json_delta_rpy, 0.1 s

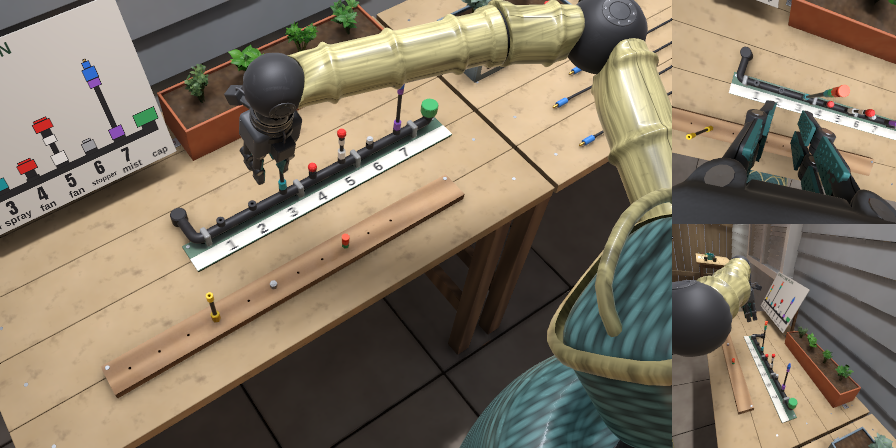R 726 119 231, 26 3 -97, 13 -99 0, 32. Camera -13 351 1159, 51 -25 -82, -44 -90 0

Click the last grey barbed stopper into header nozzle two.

{"arm": {"position": {"x": -16.4, "y": 8.8, "z": -13.7}}}
